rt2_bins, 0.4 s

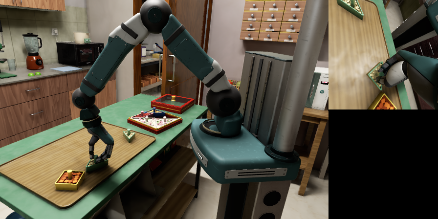R 499 -75 52, 38 6 -92, -92 -2 -38, 10, tips 15 32 124, 21 58 125, 4 56 124. Base. Camera 354 680 519, -13 -93 -34, -99 12 4

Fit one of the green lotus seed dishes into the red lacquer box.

0 126 128 161 128 128 128 255 128 126 129 128 129 128 128 129 128 128 128 128
